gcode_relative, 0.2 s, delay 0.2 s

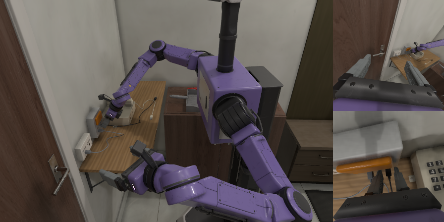R 620 -217 80, 55 -9 -83, -14 -99 1, 32. L 431 420 391, 70 -66 -28, -68 -74 4, 94. Base. Camera 324 887 839, -3 -84 -54, -100 6 -4

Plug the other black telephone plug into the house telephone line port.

T1 G91 G1 X-22.3 Y-7.0 Z24.1 A0.0 B0.0 C-4.8 S31.8
